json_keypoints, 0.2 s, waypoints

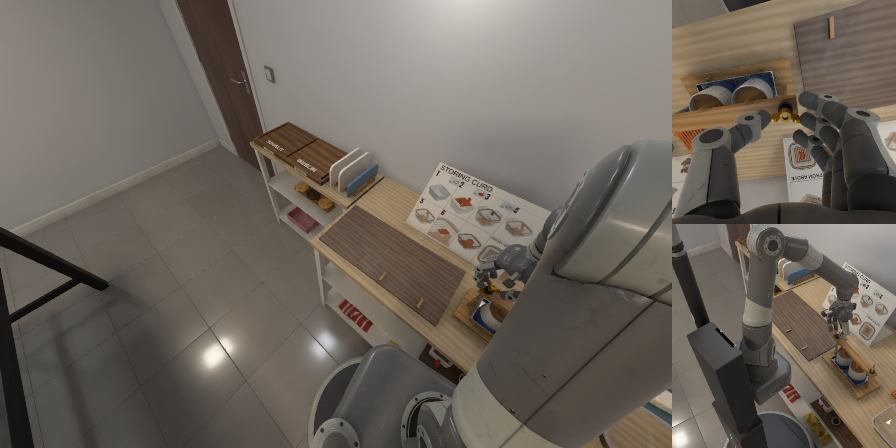R 484 -50 204, 0 0 -100, 40 92 0, 39, tips 0 -31 175, 30 27 177, 0 32 178, -30 25 177. Base. Camera 3 199 836, 51 34 -79, 55 -83 0
{"arm": {"points": [484.3, -50.4, 323.6, 471.8, -77.6, 203.7, 495.7, -23.3, 203.5], "thumb": [0.0, -30.5, 175.4], "index": [30.3, 27.1, 177.0], "middle": [0.0, 32.1, 178.4], "ring": [-30.3, 24.8, 177.0]}, "base": [0.0, 0.0, 0.000]}

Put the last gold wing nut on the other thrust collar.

{"arm": {"points": [483.0, -50.1, 318.5, 474.0, -71.4, 198.7, 492.0, -30.5, 198.4], "thumb": [0.0, -24.8, 174.2], "index": [30.3, 27.0, 177.1], "middle": [0.0, 23.6, 176.6], "ring": [-30.3, 25.2, 177.1]}, "base": [0.1, 0.0, 0.000]}
